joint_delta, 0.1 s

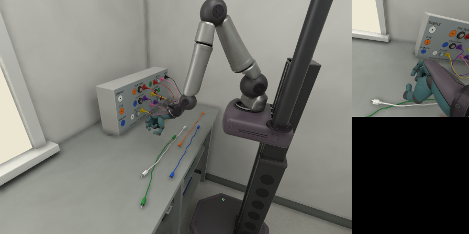R joints -28 39 8 128 34 -38 22, 458 232 993, 19 40 -89, 95 -32 6, 14, tips 18 27 106, 17 67 108, 6 44 74, -10 40 66, -22 39 60. Torso joints 818. Base. Camera 74 862 1455, 34 -82 -45, -92 -40 4

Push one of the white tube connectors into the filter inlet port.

R474610533443443472510499t500499500i500500500m500500501r500500500l500500500 B500500500
